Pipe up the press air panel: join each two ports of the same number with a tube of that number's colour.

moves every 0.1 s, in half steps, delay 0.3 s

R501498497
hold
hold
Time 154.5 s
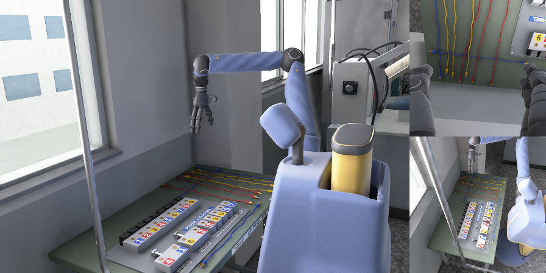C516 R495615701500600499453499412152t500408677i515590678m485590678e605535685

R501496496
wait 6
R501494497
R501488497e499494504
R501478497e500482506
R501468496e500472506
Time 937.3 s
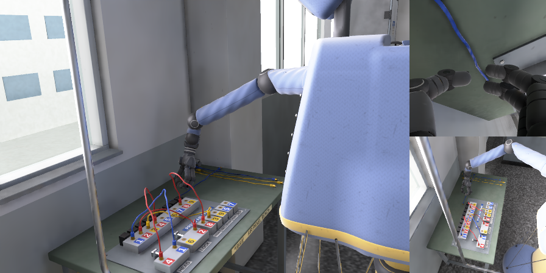C516 R462687672475588460553478418020t500478659i515521660m485521660e577557668

R504514499
R504528499
R504530499
R502522499
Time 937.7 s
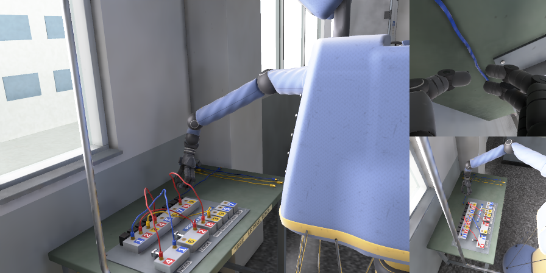C516 R462689672475588460553478418020t500478659i515521660m485521660e576557667

R503512497
hold
hold
hold
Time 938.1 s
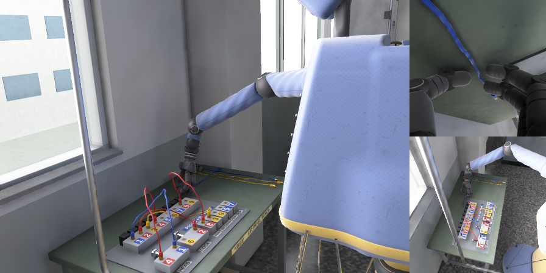C516 R462695672475588460553478418020t500478658i515521660m485521660e575561667

Rt500504501i500496500m500495500
Ri500495500
Rt500504501i500495500m500495500
Rt500503500i500495500m500495500
Rt500503500i500495500m500495500
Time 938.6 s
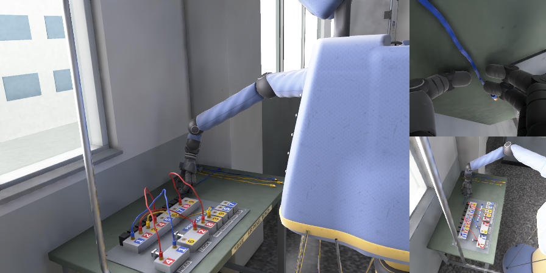C516 R462695672475588460553478418016t500480658i515519660m485518660e575561667

Rt500503500i500495500m500495500
Rt500504500i500495500m500495500
Rt500504500i500495501m500495500
R499498498t500504500i500495501
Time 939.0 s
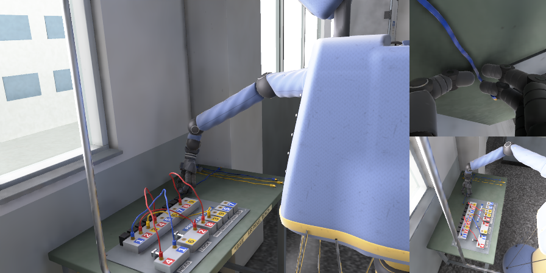C516 R463695672475588460553478418006t500484659i515514660m485512660e575561667

Rt500504500
Rt500501499i500499500m500498499
Rt500503498i500498499m500497498
Rt500504497i500496498m500496498
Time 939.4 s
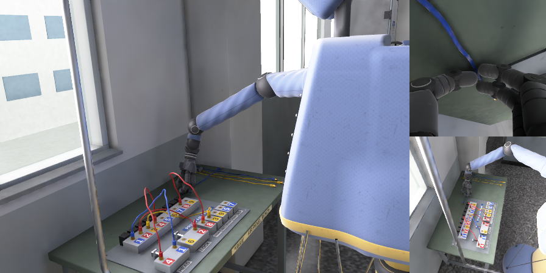C516 R462694672475588460553478418000t500489659i515509660m485507660e575561667

hold
hold
Rt500499500i500500501m500500501
Rm500501500
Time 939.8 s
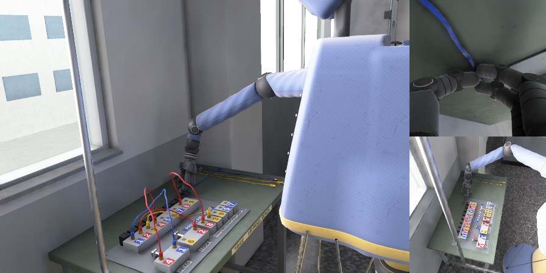C516 R462695672475588460553478418000t500492657i515506658m485505659e575561667

Rm500500499
R497498499m500500499
R484498501501506502500t500502499i500499500m500498499
R468498504501512502500t500503498i500498499m500496499
R456498507500516500500
R450496509500518500500t500503499
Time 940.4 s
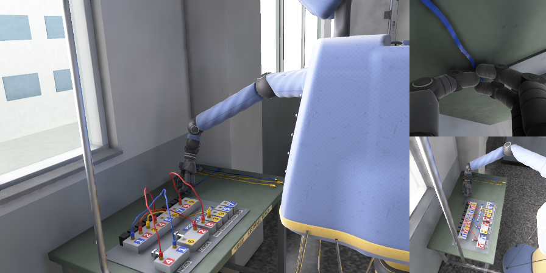C516 R461695672474588461551478417000t500491657i515506659m485505659e575561667

R448496508500518500500i500499500
R450496509501518502500
R456496507503516501500
R467496508502514499500i500498500
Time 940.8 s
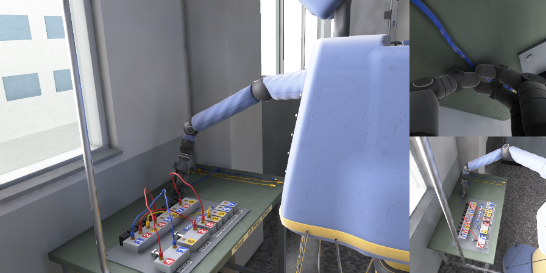C516 R450695675470588464540477411000t500492657i515506658m485504659e568565664

R480496502
R495496497501502502500
Rm500497499
hold
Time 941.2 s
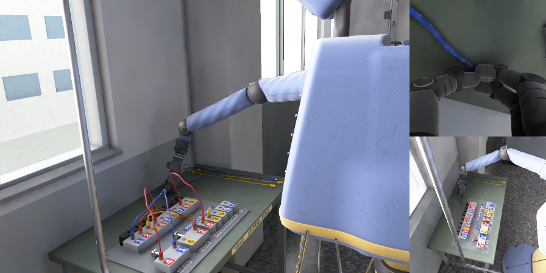C516 R442695677467588467531478408000t500492657i515505658m485504659e564567662

hold
hold
Rt500502499i500500499m500499499
Rt500495500i500506501m500506500
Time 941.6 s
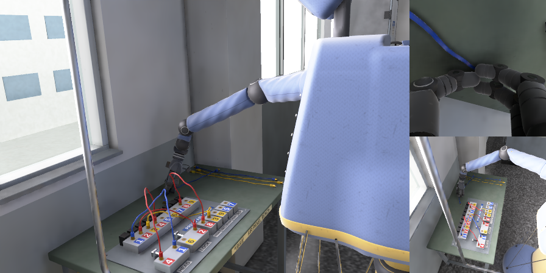C516 R442695677466588468531478408000t500492657i515505659m485504659e565567663

Rt500488502i500513502m500514501
Rt500486503i500514502m500515501
Rt500491501i500511501
Ri500505500
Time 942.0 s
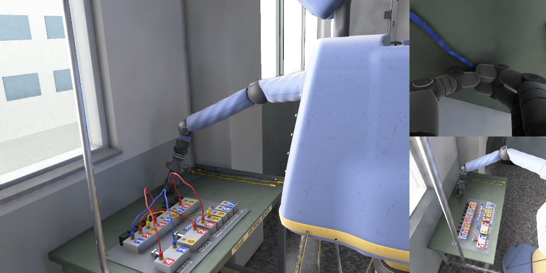C516 R442695677466588468531478408000t500487658i515510659m485509659e565567663

R501498497t500498499
Rm500501500
Rt500499500
hold
hold
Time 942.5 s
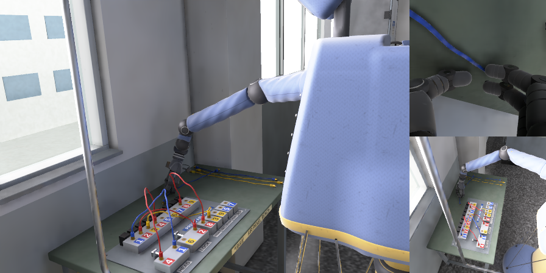C516 R442695677466588468531478408020t500478658i515520660m485520660e565567663

Rt500499501
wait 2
R499488498
R499474498
R501464496
R501462496
R501470497
hold
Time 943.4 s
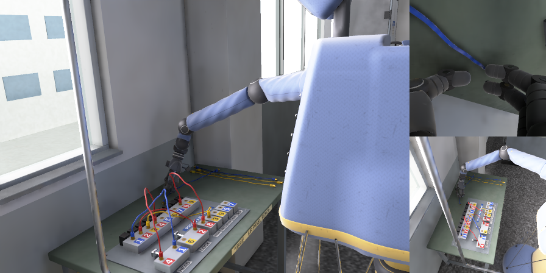C516 R442692677466588468531478408020t500478659i515520660m485520660e566565663

hold
hold
hold
hold
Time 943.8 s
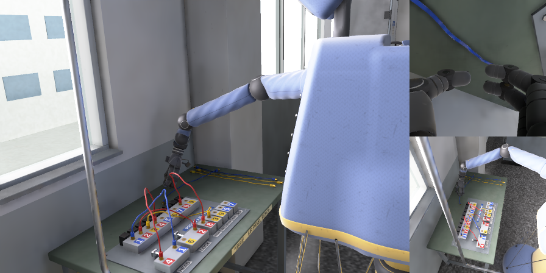C516 R442687677466588468531478408020t500478659i515520660m485520660e567563664

hold
R503494497
Re489498497
hold
hold
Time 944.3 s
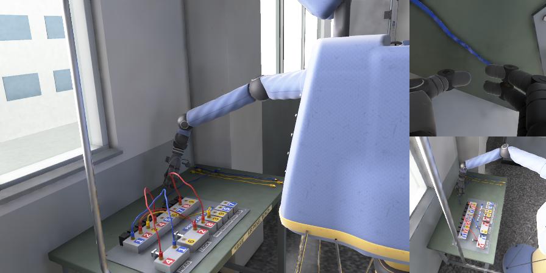C516 R442687677466588468531478408020t500478659i515520660m485520660e567563664

hold
R499496484503490497500
R497496463505478496500
R490494440509464495500
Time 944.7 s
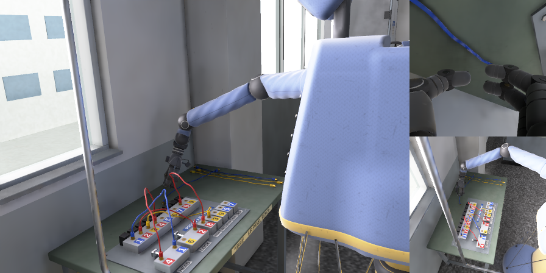C516 R442687677466588468531478408020t500478659i515520660m485520660e567562664

R489494424513454494500
R488492414513446494500t500501500
R490494413508444498500
R491494430492452502500
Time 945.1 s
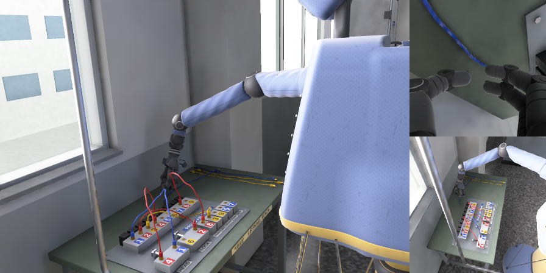C516 R441687665477591466553483417020t500477659i515520660m485520660e557557661

R494494447477464507500
R499494469473478506500
R500496485478490505500
R500496492488496502500
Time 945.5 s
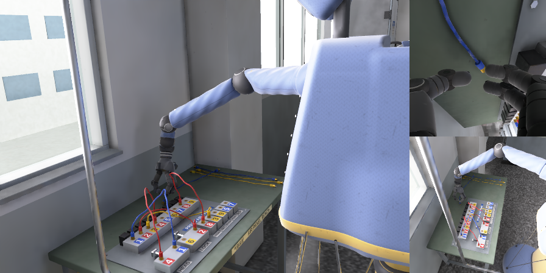C516 R439686650489589456580482442019t500478659i515520660m485520660e546554656

hold
hold
hold
hold
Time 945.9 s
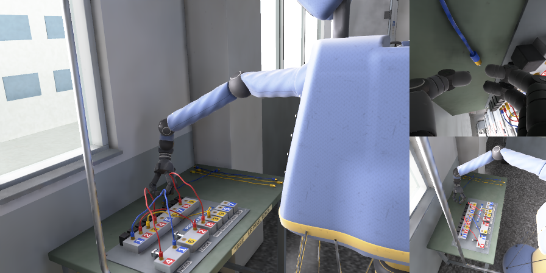C516 R439686648490584447583477449019t500478659i515520660m485520660e543557654

hold
R501498497
R501498497
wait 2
R503512497500498500500
R503528495500496500500
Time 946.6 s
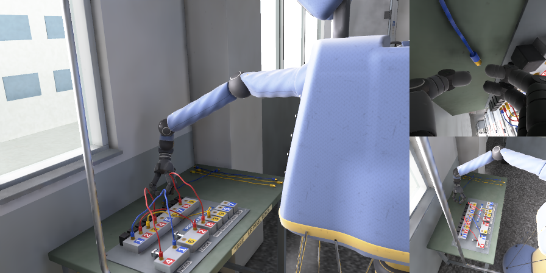C516 R439686648490584447583477448019t500478659i515520660m485520660e543557654

R500532494
R499524496500498500500
R503520497
R503512497
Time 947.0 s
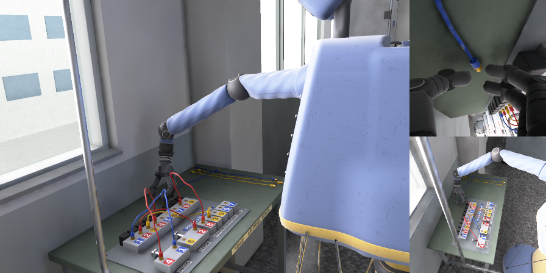C516 R439691648491584446583477450019t500478659i515520660m485520660e540560652

R501504497
Rt500499500
hold
Rt500498501
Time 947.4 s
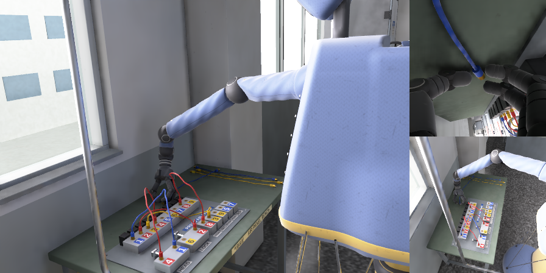C516 R439695648491584446584477451019t500479658i515520660m485520660e539562651

hold
R503498495
R502496493t500497501
R502498493t500497501
R503502495
hold
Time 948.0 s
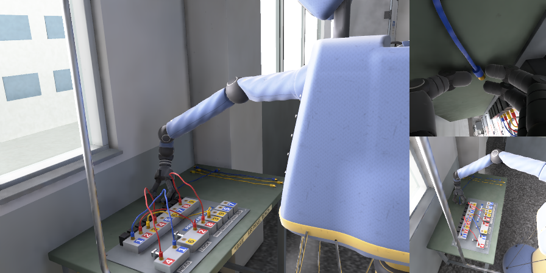C516 R439695647491584446584477451019t500479658i515521660m485520660e539562651

Rt500498502
hold
hold
Rt500504501i500495500m500495500
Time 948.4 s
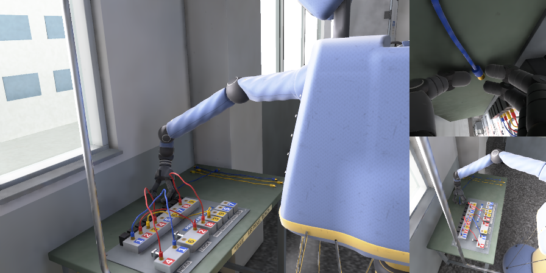C516 R439695647491584446584477450020t500478658i515521660m485520660e539563651

hold
R503502495t500504500i500495500m500495499
Rt500504500i500495500m500494499
Rm500495500
Rt500503500i500496500m500495500
Rt500504500i500496501m500495500
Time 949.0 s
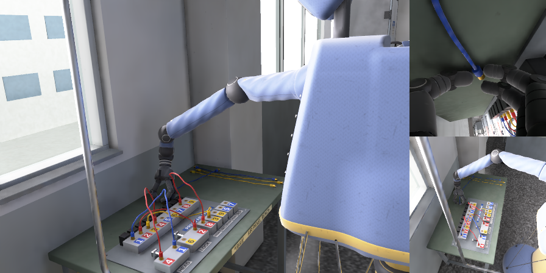C516 R439695647491584446584477451012t500482658i515517660m485515660e539563651

Rt500504500i500496501m500495500
Rt500504500i500496501
Rt500506495i500494497m500495496
Rt500514489i500487493m500490492
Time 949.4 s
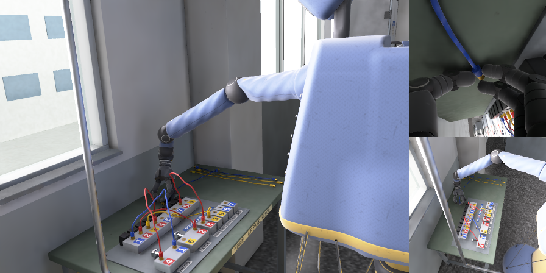C516 R439695647492584446584476450004t500486659i515516659m485509660e538563651

Rt500520484i500481489m500485489
Rt500518487m500489493
Rt500518488i500479490m500489494
hold
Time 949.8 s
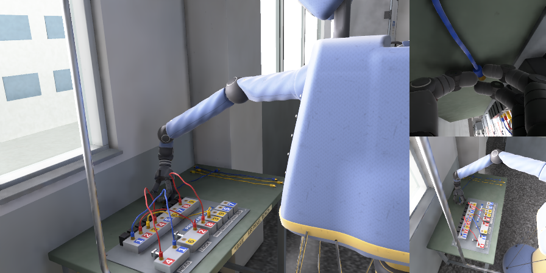C516 R439695647492584446584476450000t500490657i515516659m485502655e538563650

Ri500478490
Rt500518488i500478489m500490494
Rt500509494i500488495m500495497
Rt500500499i500499500m500500499
Rt500498500i500501500m500502500
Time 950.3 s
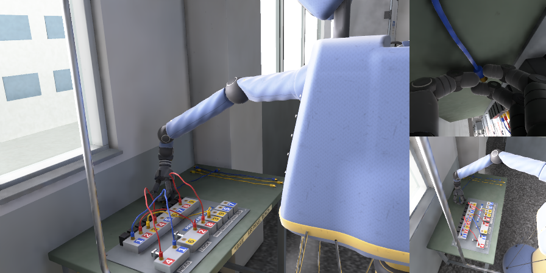C516 R439695647492584446584476451000t500491657i515516659m485500656e538563650

Rt500498500i500503500m500503500
Rt500497500i500504501m500504500
Rt500492500i500509501m500513501
Rt500489501i500512502m500515503
